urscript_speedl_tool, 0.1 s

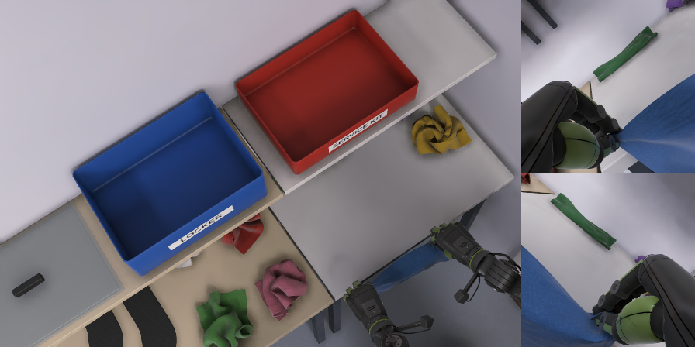R 274 1875 541, -28 90 33, -59 -43 68, 0, tips 15 43 124, 23 50 125, 5 51 127, -13 47 122, -28 49 109. L 80 1874 413, -18 90 39, 39 43 -82, 0, tips 15 -47 123, 24 -54 127, 5 -49 126, -13 -47 122, -27 -49 109. Base. Camera 1932, -9 92 37, 100 10 0

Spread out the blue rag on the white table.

speedl(in_tool([0.000, 0.000, 0.000, 0.00, 0.00, 0.00]), a=5) # right
rq_move(255) # right
set_thumb([0.000, 0.000, 0.000]) # right
set_index([0.000, 0.000, 0.000]) # right
set_middle([0.000, 0.000, 0.000]) # right
set_ring([0.000, 0.000, 0.000]) # right
set_little([0.000, 0.000, 0.000]) # right
speedl(in_tool([0.000, 0.000, 0.000, 0.00, 0.00, 0.00]), a=5) # left
rq_move(255) # left
set_thumb([0.000, 0.000, 0.000]) # left
set_index([0.000, 0.000, 0.000]) # left
set_middle([0.000, 0.000, 0.000]) # left
set_ring([0.000, 0.000, 0.000]) # left
set_little([0.000, 0.000, 0.000]) # left
set_base([0.000, 0.000, 0.00])
